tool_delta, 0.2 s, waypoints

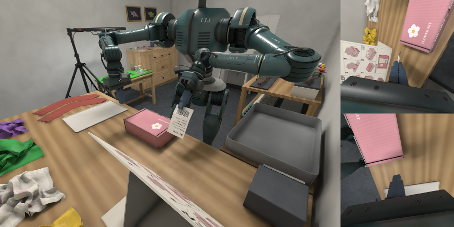R -234 313 657, 0 100 0, -62 1 -78, 0. L 39 277 524, -43 73 -52, 47 68 57, 0. Base. Camera 450, -1 51 86, 100 2 0

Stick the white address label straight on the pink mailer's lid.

R500500500500500500500 L560503506511500500500 B500500500
